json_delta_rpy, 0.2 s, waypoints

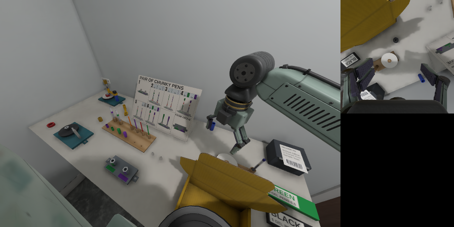R 552 4 1010, 0 0 -100, 50 87 0, 110. Base. Camera 231 40 1345, 67 37 -64, 48 -88 0

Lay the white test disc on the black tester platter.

{"arm": {"position": {"x": -1.0, "y": 1.1, "z": -0.4}, "rotation": {"roll": -0.1, "pitch": 0.0, "yaw": 0.0}}, "base": {"forward": -0.8, "left": -13.1, "turn_left": 0.0}}
